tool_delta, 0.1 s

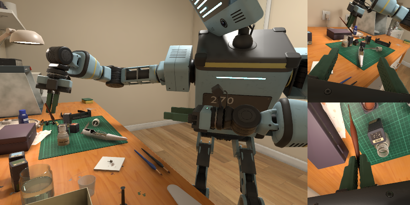R -385 166 665, -13 97 -22, 96 17 22, 6. L 59 141 555, -93 0 37, 37 1 93, 70. Camera 298, 0 19 98, 100 -2 0

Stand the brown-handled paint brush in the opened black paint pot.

R508500474503476520499 L500500500
